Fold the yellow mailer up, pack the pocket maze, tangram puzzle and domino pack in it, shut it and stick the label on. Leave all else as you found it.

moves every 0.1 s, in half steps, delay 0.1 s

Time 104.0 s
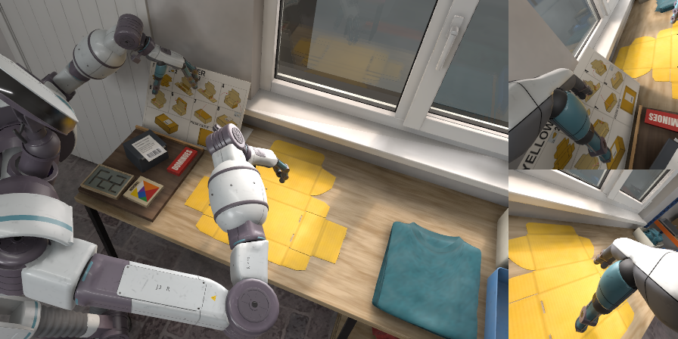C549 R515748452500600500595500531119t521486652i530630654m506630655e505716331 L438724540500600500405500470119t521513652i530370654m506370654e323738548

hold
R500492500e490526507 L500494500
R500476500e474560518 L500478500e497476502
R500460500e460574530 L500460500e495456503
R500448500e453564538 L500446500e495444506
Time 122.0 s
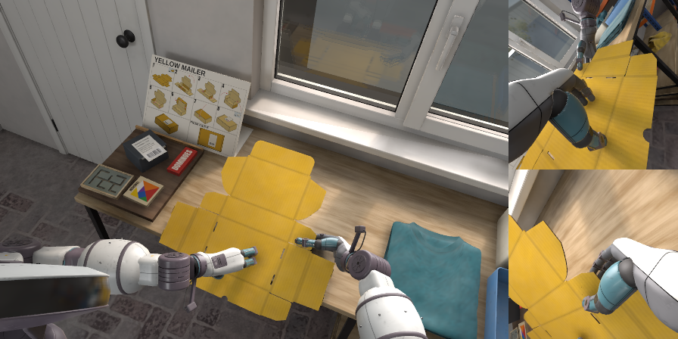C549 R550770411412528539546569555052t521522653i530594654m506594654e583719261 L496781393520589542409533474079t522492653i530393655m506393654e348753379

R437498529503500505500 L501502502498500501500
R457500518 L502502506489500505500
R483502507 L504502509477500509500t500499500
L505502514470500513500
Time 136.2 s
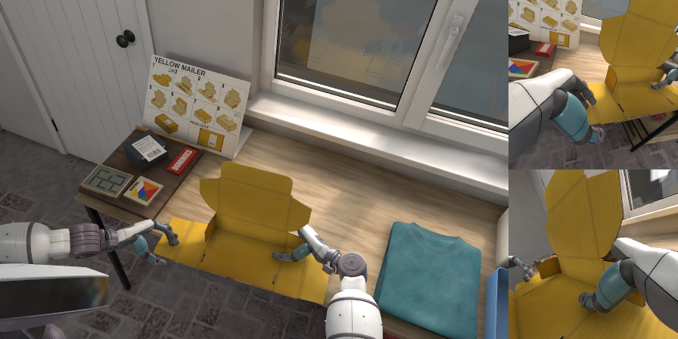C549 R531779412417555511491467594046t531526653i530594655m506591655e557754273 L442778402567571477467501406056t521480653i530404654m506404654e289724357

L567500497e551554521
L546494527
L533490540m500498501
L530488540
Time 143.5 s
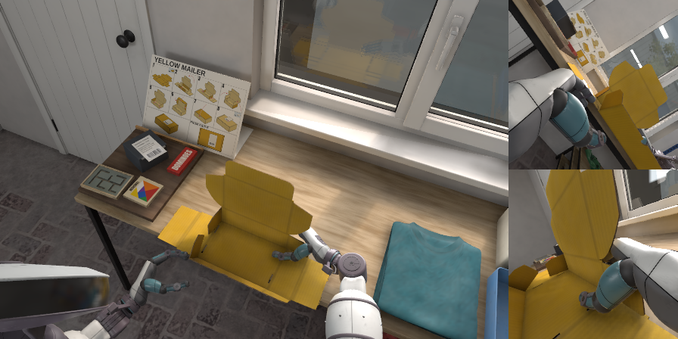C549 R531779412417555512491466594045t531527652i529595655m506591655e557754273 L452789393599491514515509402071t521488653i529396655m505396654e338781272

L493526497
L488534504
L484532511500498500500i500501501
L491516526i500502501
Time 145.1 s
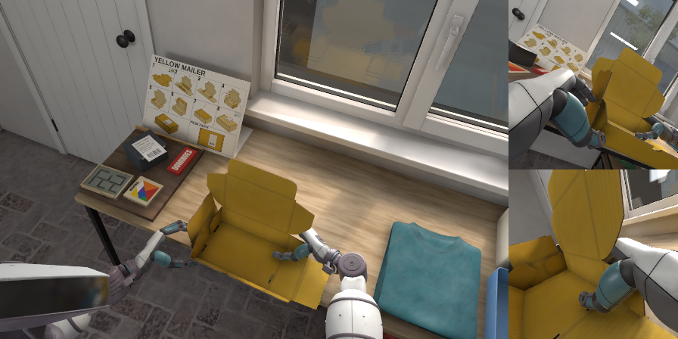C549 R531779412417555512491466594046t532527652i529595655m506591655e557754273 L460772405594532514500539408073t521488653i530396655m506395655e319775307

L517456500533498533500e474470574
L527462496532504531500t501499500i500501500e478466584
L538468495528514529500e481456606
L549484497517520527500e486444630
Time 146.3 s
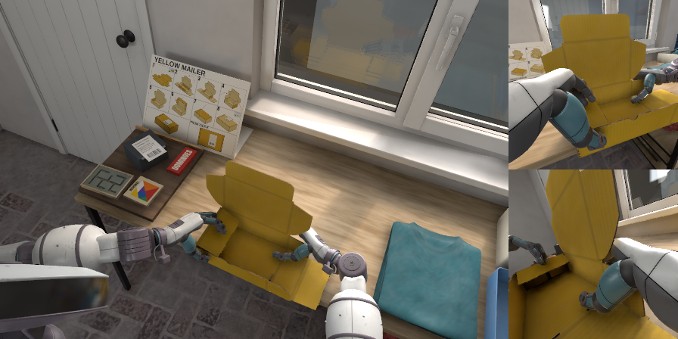C549 R531779412417555512491466594045t531527652i529595655m506591655e557754273 L477768405556583498455529416075t521490653i530396655m507394654e321746370

L505518511482502544500
L504514509488504545500
L503512508492504547500e572470562
L503512508494504548500e577472558
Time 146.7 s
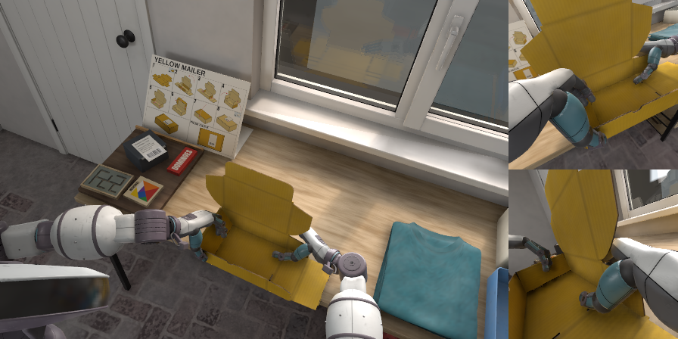C549 R531779412417555512491467594045t531527652i529595655m506591655e557754273 L477772406529595488448505415074t522490653i530396655m507395655e332739384

L503510508499504547500e580476551
L501508504501504536500
L500504503502502520500m499501500
hold
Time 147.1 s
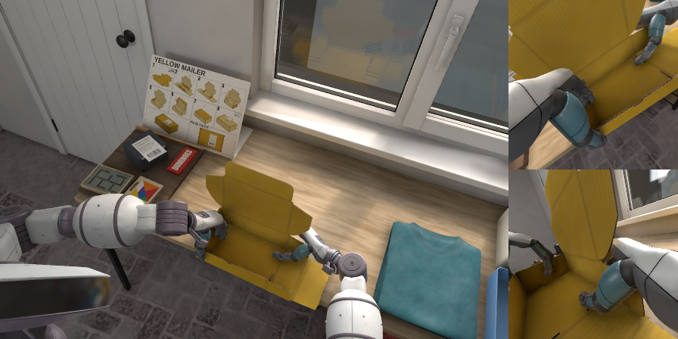C549 R531779412417555512491466594045t531527652i529595655m506591655e557754273 L477773406502599488445491417074t522490653i530396655m507395655e346735393

L498504504
hold
hold
L498506497505506507500t499499500i500499500m498501500
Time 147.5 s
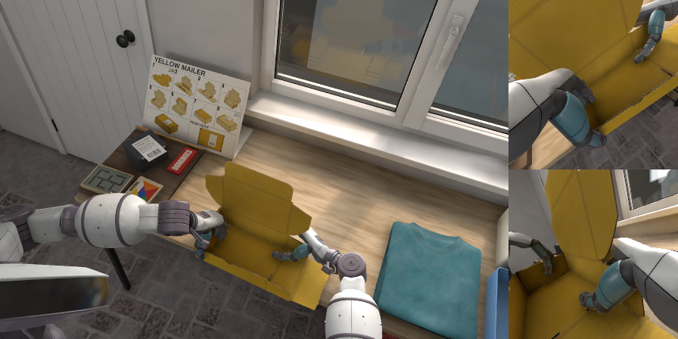C549 R530779412417555512491466594045t531527652i529595655m506591655e557754273 L476773407500599488445490417074t522490653i530396655m507394655e348734394

L494508487512516514500t499500500m499500500
L490510485515526519500t499504500i500495500m499497500
L488512489514534517500t500501500i500498500m499500500
L484510501511542512500t500504500i500496500m499498500
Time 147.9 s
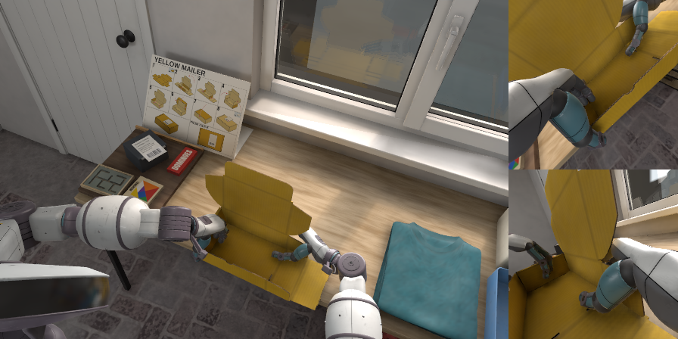C549 R530779412417555512491466594045t531527652i529595655m506591655e557754273 L474774405490599498435492425079t521491653i530393655m507391655e349733395

L482510510506548505500t500501500i500499500
L484508519504550502500t500505500i500495500m498495500e453462506
L486508525504552502500t500501500i500499500m498498500
L491506529505552504500t500502500i500499500m498498500
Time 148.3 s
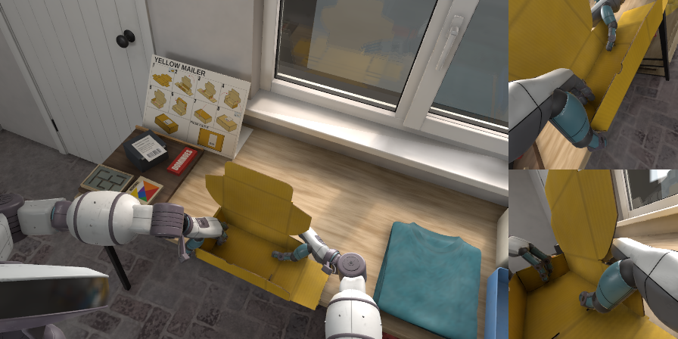C549 R530779412417555512491466594045t531528652i529595655m506591655e557754273 L471776407487599509414493450085t521494654i530390655m506388655e342727397

L495508531505554504500m499499500
L499506530507548503500t501500500m501500500
L501506529507542500500t500494500i500504500m501503500
L503506522509534499500
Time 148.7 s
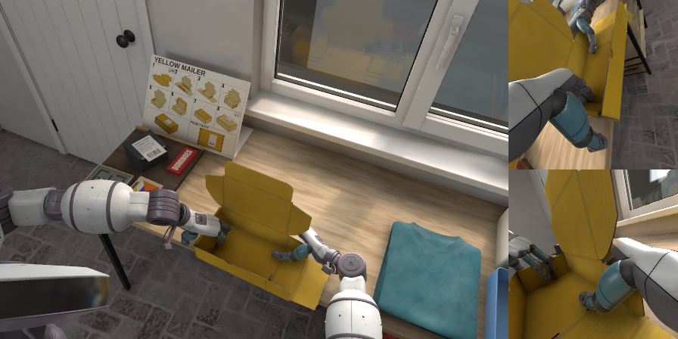C549 R530779412417555512491466594045t531527652i529595655m506591655e557754273 L470776413489598519402492483087t521495654i530390655m506386654e337720399

L505506518509526499500t500495500
L507504517509520499500t500496500i500503500m499504500
L507504517508518497500t500496500i500503500m499504500
L506504515509518496500t500496500i500503500m499504500
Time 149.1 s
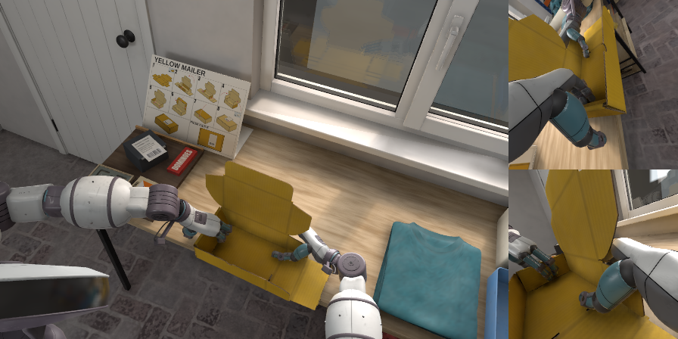C549 R530779412417555512491466594045t531527652i529595655m506591655e557754273 L471777417495596527400494502076t521488654i530394655m506390654e336717399

L506504515510520498500t500496500i500503500m500504500e498488504
L509504516510520498500t500497500i500504500m500504500e499488506
L509504516510518498500t500497500i500504500m500504500
L509506513510518498500t500497500i500504500m500504500
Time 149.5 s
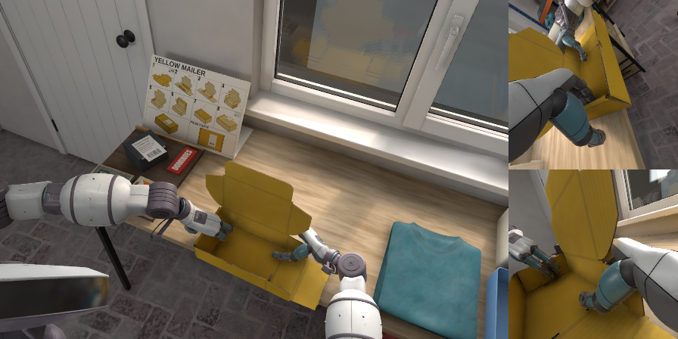C549 R531779412417555512491466594045t531527652i529595655m506591655e557754273 L473777420501594534401496515068t522484654i530398655m506394654e336715400

L506504513509516496500t500496500i500504500m500504500
L508504511508514494500i500504500
L507504510510512493500t500496500i500505500m500503500
L507504510509514491500i500505500m500503500
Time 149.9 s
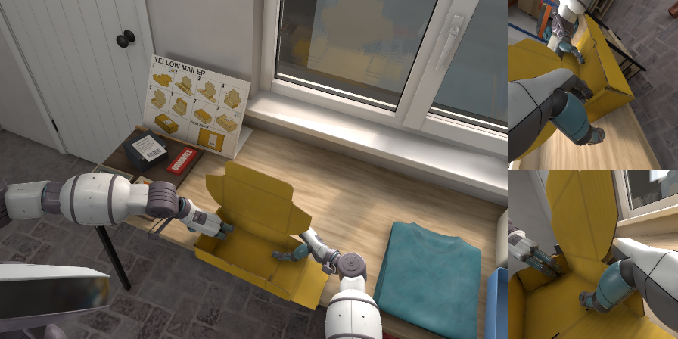C549 R530779412417555512491466594045t531527652i529595655m506591655e557754273 L475778423508591540403498526060t522480654i530401655m506398654e335715400

L507506510509514491500t500496500i500505500m500504500
L508504511509512491500t500496499i499505499m500504499
L507506510510512493500t500496499i499505499m500504499
L506504508510514493500t500496500i500505500m500503500
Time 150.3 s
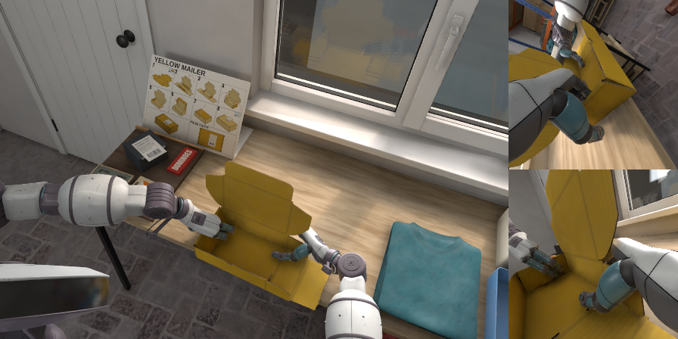C549 R531779412417555512491466594045t531527652i529595655m506591655e557754273 L477778425518587545406502534051t522476653i530405654m506403654e333715399

L504504509510514493500t500498500i500504500m500502500
L506506515513512494500t500498500i500504500m500502500
L508508521519510496500t500497499i500504499m500503500
L509508516518506497500t500496499i500505499m500503500
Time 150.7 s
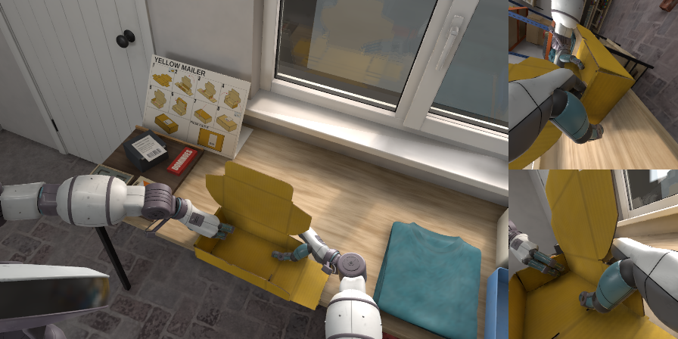C549 R530779412417555512491466594045t531527652i529595655m506591655e557754273 L478779427526582550410502543045t522473653i530408654m506406654e332714399

L506504508510502500500t500495499i500505499m500503500
Lt500495500i500505500m500503500
Lt500495500i500505500m500503500
Lt500495500i500506500m500503500
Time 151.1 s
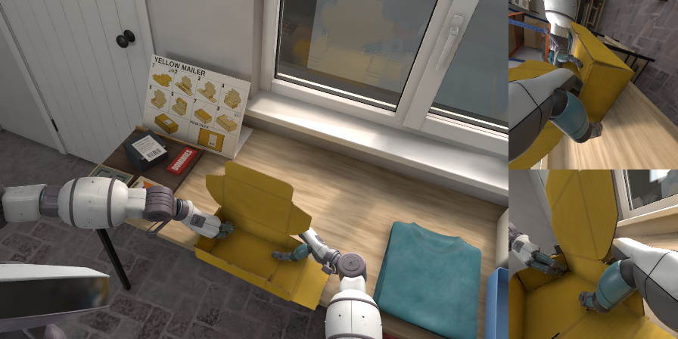C549 R531779412417555512491466594045t531527652i529595655m506591655e557754273 L479779429527579555410500544036t522467652i530412654m506410654e333716399

Lt500494499i500508499m500504500
Lt500494499i500509499m500504500
Lt500493498i499510498m500505499
Lt500493498i499510498m500504499
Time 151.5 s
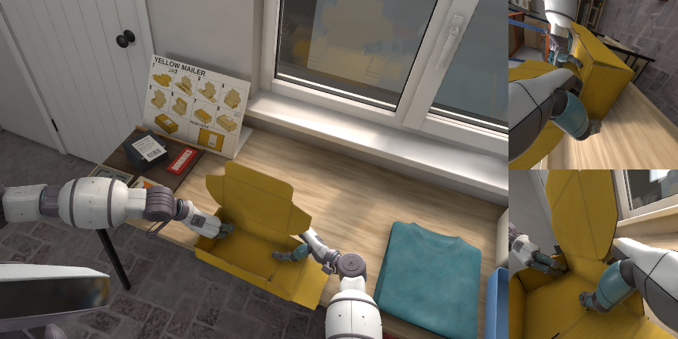C549 R531779412417555512491466594045t531527652i529595655m506591655e557754273 L479779429527579555410500544026t522461651i530415654m506414654e333716399

Lt501493498i499511497m500504499
Lt501492499i500512498m500503500
Lt501492498i500513497m500503500
L495502503496500491500t501490498i500514497m500503500
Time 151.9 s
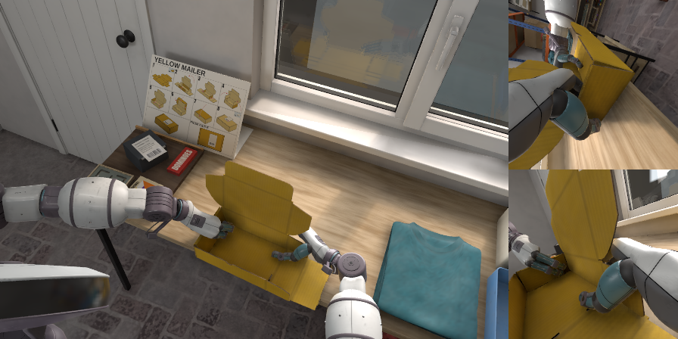C549 R530779412417555512491466594045t531527652i529595655m506591655e557754273 L479779429527579555410500544022t522459651i530415654m506419653e333716399

L493502505490500478500t501488496i500516496m500504499
L489500505484500470500t501487496
L489498505483502468500t502486496i499516496m500505499
L492498506488502476500i499516496
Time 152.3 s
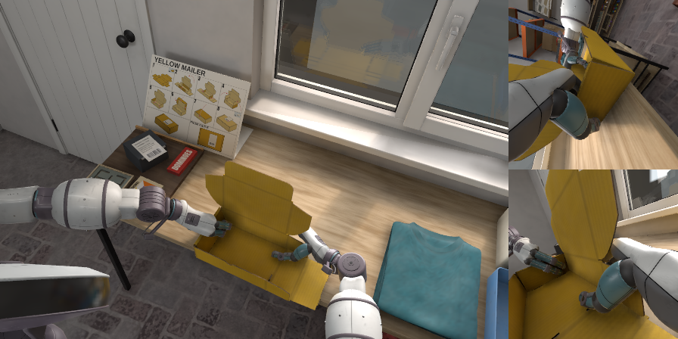C549 R530779412417555512491466594045t531527652i530595655m506591655e557754273 L478779429539578549412517543018t521457651i530418654m506419653e328716397

L496498505495500486500t503486496i499515496m500507498
Lt504486496i500515496m500508498
Lt504485495i500514496m500508497
Lt504484495i500514496m500508497
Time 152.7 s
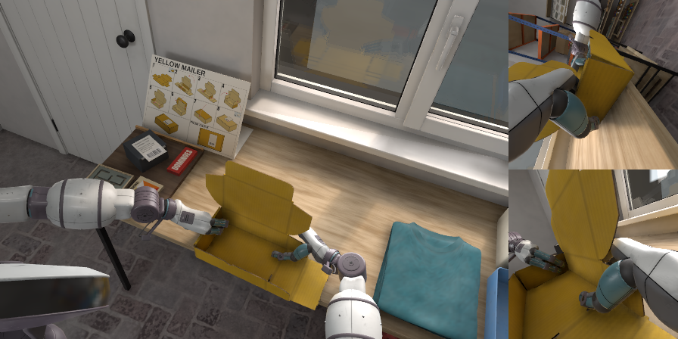C549 R530779412417555512491466594045t531527652i530595655m506591655e557754273 L478778429545576547413526543011t521454651i530424654m506422654e325714396

Lt504482494i499513496m500508497
hold
L506500498503500508500t504481493i499511496m500508497
L509502496508500519500
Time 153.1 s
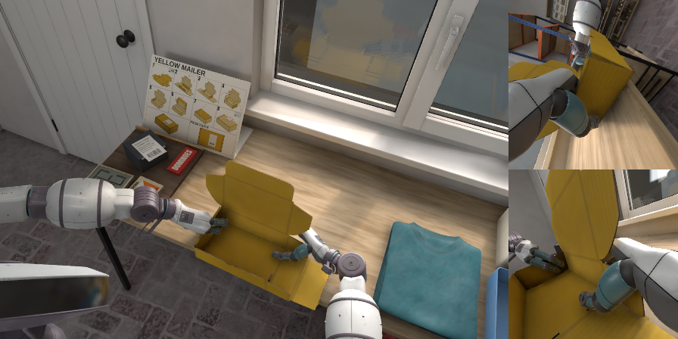C549 R530779412417555512491466594045t531527652i530595655m506591655e557754273 L477778430545576547413525543005t521452650i530428653m506425653e325713396

L510502498513500525500t503485495i500508497m500505498e527508511
L510500498514498527500t502491498i500504499m500502500
L510502498512498528500t501496499i500502500m500501500
L509504496512498528500t499500500i500501500m500499500
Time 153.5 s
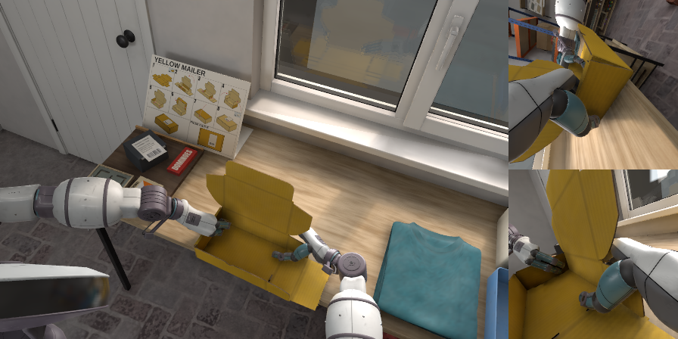C549 R531779412417555512491466594045t531527652i529595655m506591655e557754273 L478779429532578553411506544006t522453651i530428653m506427652e329715397

L508504497509500520500i500500499
L506504498505500511500t500500499i500499499m500498500
Lt500499499m500498500
Lt500504501i500494502m500497502
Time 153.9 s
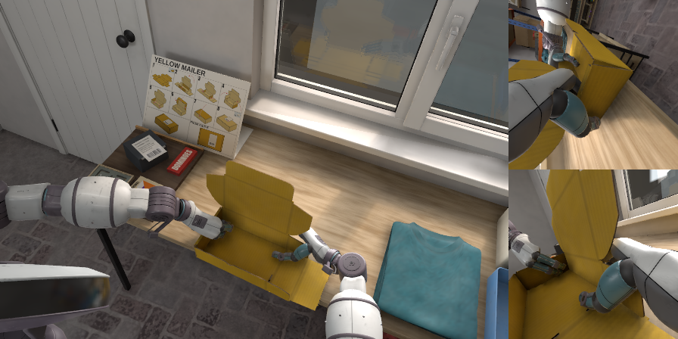C549 R531779412417555512491466594045t531527652i529595655m506591655e557754273 L479779429522579558411493544010t522456652i530427653m506425652e335715400

Lt500505502m500501502
hold
Li500497501m500504501
Lm500505500
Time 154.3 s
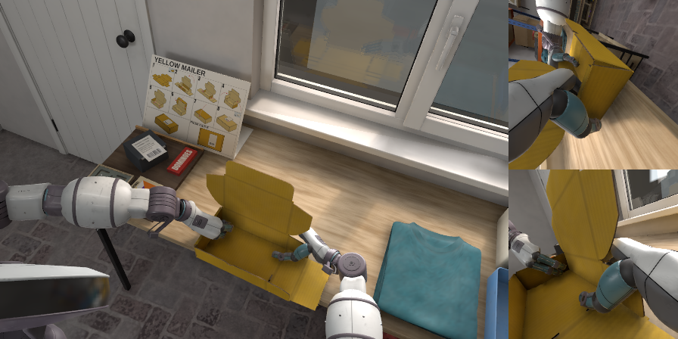C549 R531779412417555512491466594045t531527652i529595655m506591655e557754273 L479779429522579558411493544016t521461653i529423654m506425654e335715400

Lm500505500
Lm500506500
Lm500502500
Lt501490498i500505499m501503499
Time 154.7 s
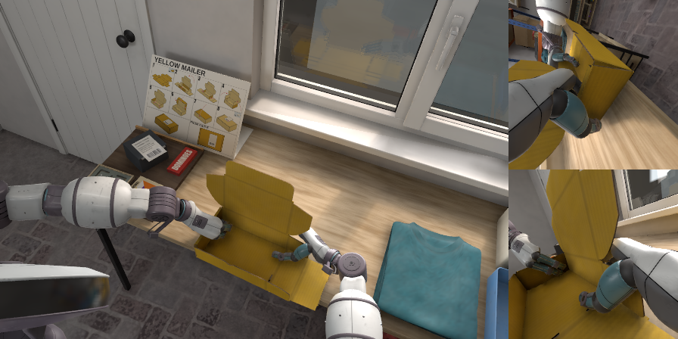C549 R531779412417555512491466594045t531527652i529595655m506591655e557754273 L479779429522579558411493544015t522461654i529423654m505430655e335715400

Lt502479493i500512496m501506496
Lt503470488i500519493m501509494
Lt502476491i500513495m500509495
Lt503475490i500512495m500510495
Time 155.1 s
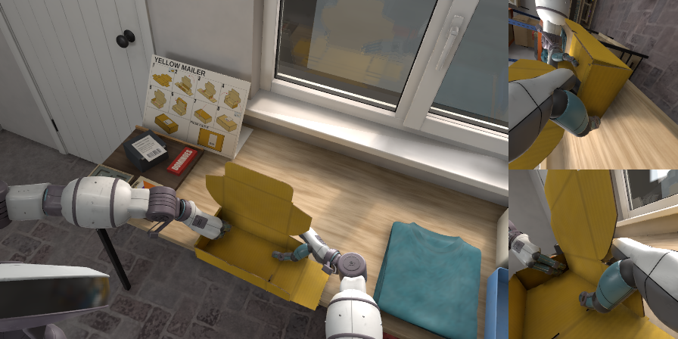C549 R531779412417555512491466594045t531527652i530595655m506591655e557754273 L479779429522579558411493544004t522454652i530430652m506431654e335715400

hold
Lt503474490i500513495m501511495
L500500500496500491500
L497500502490500482500
L495498503487500475500
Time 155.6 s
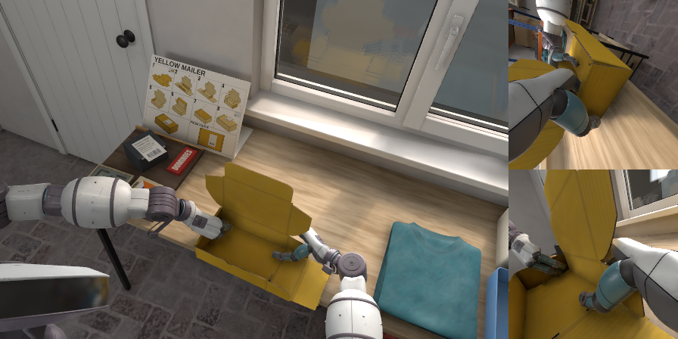C549 R531779412417555512491466594045t531527652i530594655m506591655e557754273 L479779429524579557410495544004t522454652i530430652m506431654e334715399

L495498503486500473500
L494498502487502470500
L494498502487502470500i499513495m501514494
L495498503490500478500
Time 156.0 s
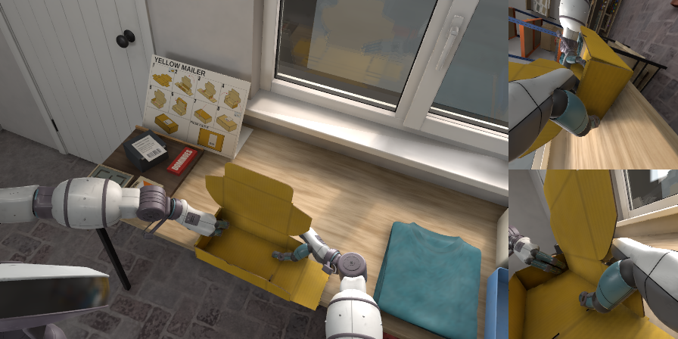C549 R531779412417555512491466594045t531527652i530594655m506591655e557754273 L478779429538578550412515544004t521454652i531430653m506429655e328715397

hold
Lt505476490m501517491
hold
Lt505477491m500514493
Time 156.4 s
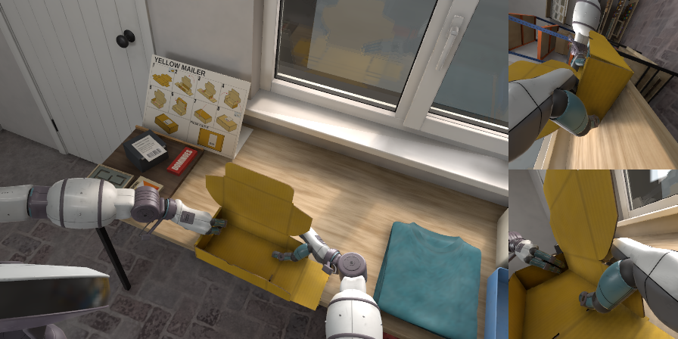C549 R531779412417555512491466594045t531527652i530594655m506591655e557754273 L478778429545576546413525543004t521453652i530430653m507428656e325713396

L503502498508498504500t504482493i499510496m499513494
L506502498520496511500t504485495i499507497m499511495e505550479
L508504497530496515500t504488496i499505497
L508504497534494518500t504489497i500504498m501512494
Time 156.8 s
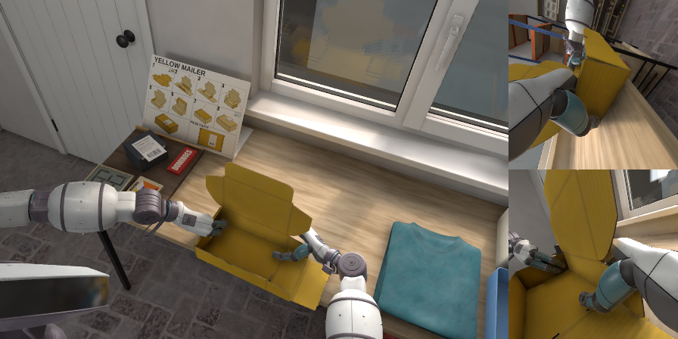C549 R531779412417555512491466594045t531527652i530594655m506591655e557754273 L478779429541574553412517544004t521454652i530430653m506428656e326717395

L506506498530494511500t503490497
L503510498523496501500t503490497i500503499m501510495
L500514497520498493500t502490497
L500518497519500492500m500508496
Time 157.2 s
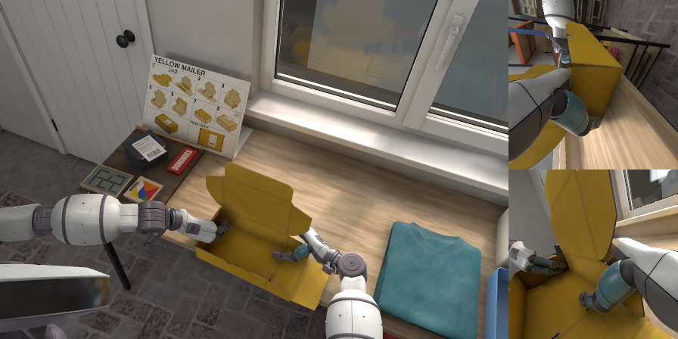C549 R531779412417555512491466594045t531527652i530594655m506591655e557754273 L478779429535565567410503544005t522455652i530430652m506430655e327727390

L500524497519500492500t501491498i500502500
L500532497522500490500t500490497m500505498
L500534497522500490500m500505498
hold
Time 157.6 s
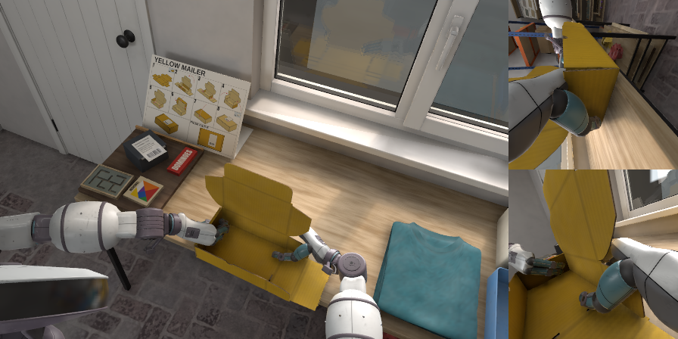C549 R531779412417555512491466594045t531527652i530594655m506591655e557754273 L478779429537559572410503543006t523457653i530431653m506431655e326732386

L501526502509502496500
L501512504494502502500
L502500506491502501500t501495499i500501500m500502499
L500496507494502502500t502500500i500501500m500500501
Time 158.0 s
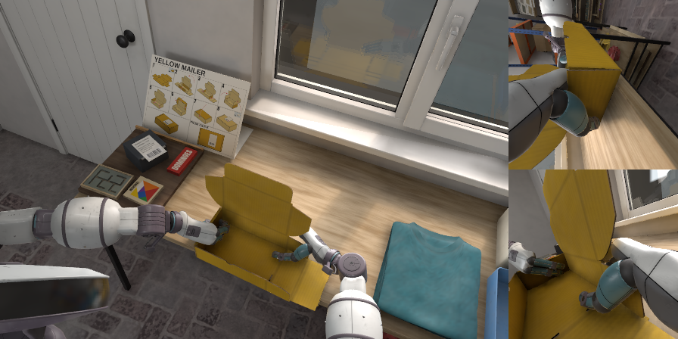C549 R531779412417555512491466594045t531527652i530594655m506591655e557754273 L478780429534566567410503543005t521456653i530430653m506430655e327729389

L501494504494502502500t502501500i500499500m500499500
L501494504492502503500t501500500i500501500m500501500
L501492504492500503500i500501499m500501499
L500492503491500504500t500501500i500500499m500500499
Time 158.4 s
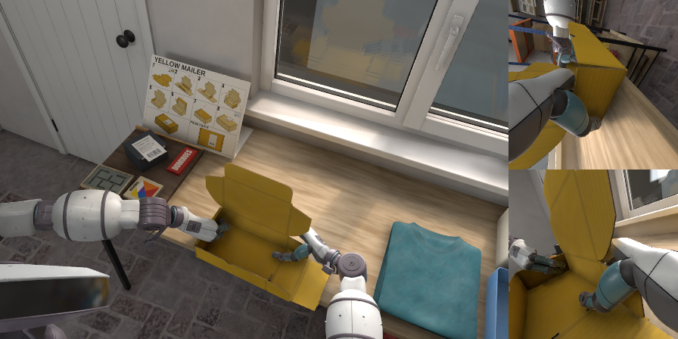C549 R531779412417555512491466594045t531527652i530594655m506591655e557754273 L478779429533570563410503544008t522457653i530429653m506429656e328724392

L500494503492500503500t500505500i500496499m500496499
Lt500509500i500489501m500489499
Lt499506500i500488501m500488499
Li500493502m500493500
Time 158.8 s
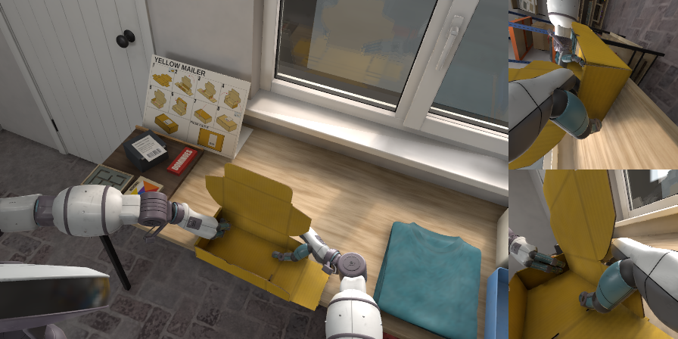C549 R531779412417555512491466594045t531527652i530594655m506591655e557754273 L478778429532573560410503544021t522463653i530422653m506422654e329722394

Lm500499500
R500498500 L500492500493500505500t500501500m500501500
R500478500 L498478497485502510500i500501500
R507470500497506500500m500501500 L495464493481502515500t500502500i500499500m500499500
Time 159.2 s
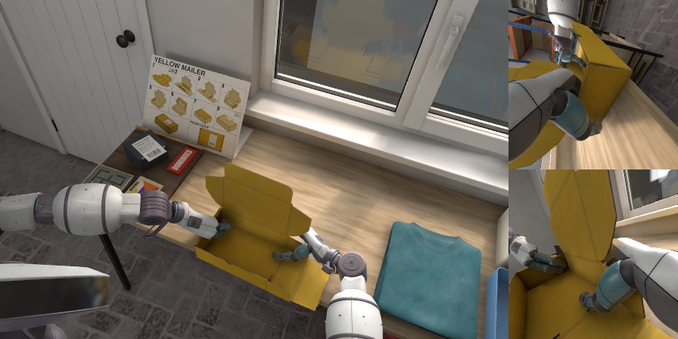C549 R530778412417555512491467594046t528526653i530594655m506591655e557754273 L478777429531575558410503544027t521465653i530418655m506418654e329721394

R519472496490518497500t496498500e530474467 L495462489478502518500i499500500
R529484489484528494500t499498500i500501500m500504500e541466447 L494450485471500518500t500504500i500497500m500496500
R537488484481532494500t499500500i500500501m500502500e545460439 L492430481463500521500t500501500i500499500m500499500
R538496478479534495500t500498500i500502500m500503500e545456439 L505428472461500520500t500504500i500496500m500497500
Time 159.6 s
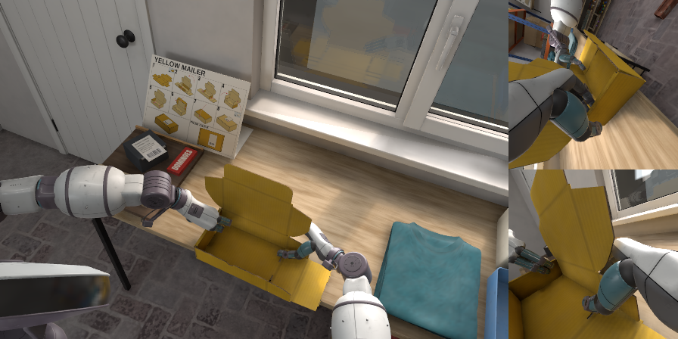C549 R535774411421559518503475597051t522522653i530594655m506593655e563749267 L477768426522587544410500545031t521468653i530416655m506416654e332712400

R538496478479534495500t500500501i500501500m500501500e549446441 L531440464463500516500t500501500i500499500m500499500
R537502476479534495500t500498501i500502500m500502500 L555470457469500512500t500504500i500496500m500496500
R537502476478534493500t500500501i500500499m501500500 L576492454476500507500t500501500i500498500m500498500e582506526
R537500476478534493500t500499500i500501500m500501500 L567528463483500504500t500504500i500497500m500497500e568518513
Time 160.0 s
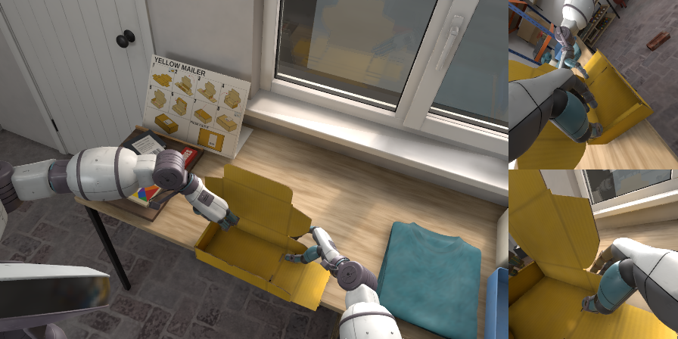C549 R543774407428564526525489596054t521521654i530595655m506595655e572739255 L483758417513597522411502545037t521470653i530413655m506413654e342706406

R534500476478534493500 L538566478t500506500i500494500m500494500e539532500
R525502480485526496500 L511588492497500500500t500509500i500492500m500491500e514542488
R510502490493514497500 L502584499t500508500i500493500e504540488
R502500499497504500500 L500566500e502528489
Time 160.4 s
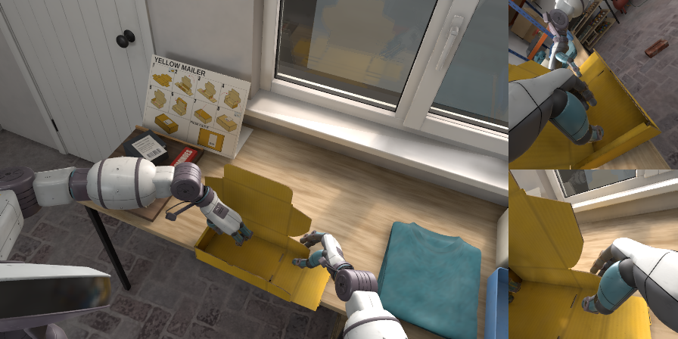C549 R549774403436570532544500590055t521520654i530596655m506596655e579727248 L491771413512598516411503545051t521477653i530406655m506406654e352711407

L499554498
L500536500
L500532500
L498522501
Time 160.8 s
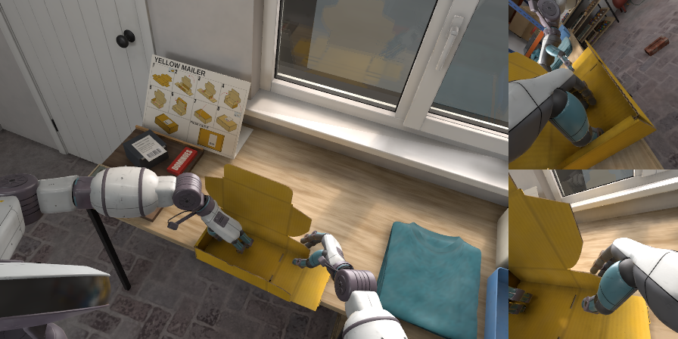C549 R549774403437571532545500589055t521520654i530596655m506596655e579727248 L491780413513598516411504545056t521481653i530405654m506403654e353716405

L497522502i500498500
hold
Lt501500501i501497501
hold
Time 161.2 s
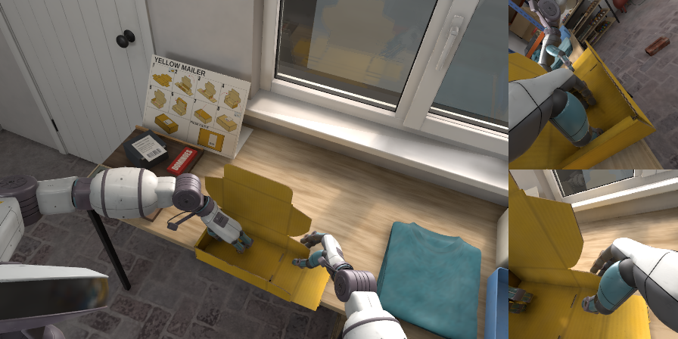C549 R549774402437571532545500589055t521520654i530596655m506596655e579727248 L491780413513598516411504545056t520480653i529405654m506403654e352717405

Lt502500501
Li501497501
R503504505 Lt502501500
Lt502502500i502496501
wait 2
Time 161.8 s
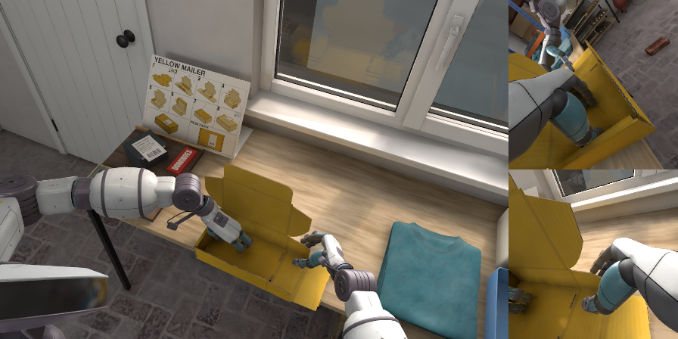C549 R549774403437571532545500589055t521520654i530596655m506596655e579727248 L491780413514598516411505545056t521480653i530405655m506403654e352717405

hold
R488500472 Li501495500
R473498443 Lt501502500
R455494436500504500500
R438492453500510500500 Lt501503500i501495501
